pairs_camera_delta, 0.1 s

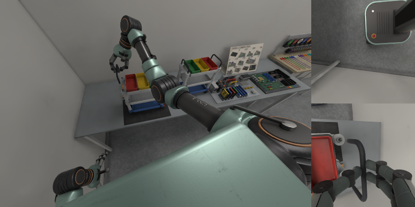R -224 -197 604, -50 59 63, -83 -13 -53, 3, tips 0 -10 145, 12 10 146, -12 10 146. L -270 388 572, 14 49 86, 29 81 -51, 126, tips 0 102 126, 12 -102 129, -12 -101 130. Base. Head -23 55. Camera 828, 0 -57 -82

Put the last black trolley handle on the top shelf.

R: position x=+0 y=-1 z=+1 grip=-3 thumb thumb_x=+0 thumb_y=+22 thumb_z=-12 index index_x=+0 index_y=-21 index_z=-10 middle middle_x=+0 middle_y=-21 middle_z=-10 | L: position x=+0 y=-1 z=+1 rotation rx=-0.1 ry=+0.0 rz=+0.0 thumb thumb_x=+0 thumb_y=+0 thumb_z=+0 index index_x=+0 index_y=+0 index_z=+0 middle middle_x=+0 middle_y=-1 middle_z=+0 | base forward=+0 left=+0 turn_left=+0.0
